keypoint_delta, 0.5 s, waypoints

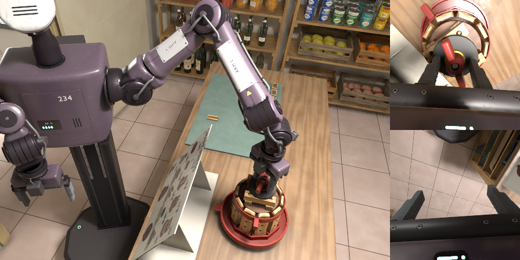R -392 759 500, 0 100 0, 99 0 15, 110. L 222 776 582, 0 100 0, 56 0 -83, 50. Base. Camera 1856, 1 70 72, 100 -2 0

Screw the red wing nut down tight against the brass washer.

R500500500 L499415500501499499501499499 B500500500
